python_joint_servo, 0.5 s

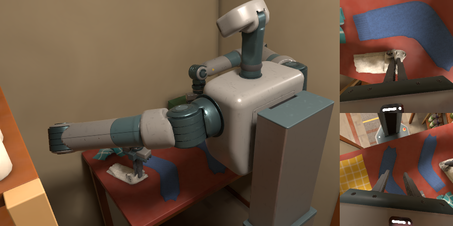R joints 83 37 -92 124 -87 83 -68, 429 -112 192, -19 9 -98, 43 90 0, 51. L joints 77 44 -112 117 -119 69 16, 493 229 26, 7 3 -100, -91 -41 -8, 7. Torso joints 795. Base. Camera -520 660 980, 73 -46 -50, -56 -82 -7
right.servo_j([1.446, 0.643, -1.611, 2.171, -1.526, 1.448, -1.181])
right.gripper.move(0.051)
left.servo_j([1.346, 0.773, -1.954, 2.049, -2.075, 1.202, 0.281])
left.gripper.move(0.007)
torso.move(0.795)
base.move(0.000, 0.000, 0.000)

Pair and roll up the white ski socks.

right.servo_j([1.447, 0.643, -1.611, 2.173, -1.526, 1.448, -1.180])
left.servo_j([1.404, 0.797, -1.899, 1.906, -1.724, 1.191, -0.006])
left.gripper.move(0.006)
